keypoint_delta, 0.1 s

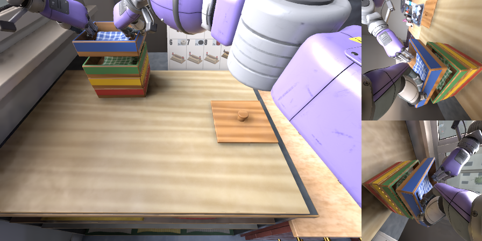R -138 212 554, 18 70 70, -98 12 12, 2, tips 13 37 124, 25 54 125, 6 55 125, -10 43 56. L -312 209 552, -17 70 69, -99 -12 -12, 2, tips 15 -38 124, 22 -55 125, 9 -55 125, -11 -43 56. Base. Head 0 50. Camera 435, 0 77 64, 100 0 0

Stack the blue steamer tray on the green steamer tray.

R494502501496500501505499500t502533483i496485493m499487493r500499500 L493502501504500501495500499t498469484i499514494m495517490r500500500 B500500500 E500500
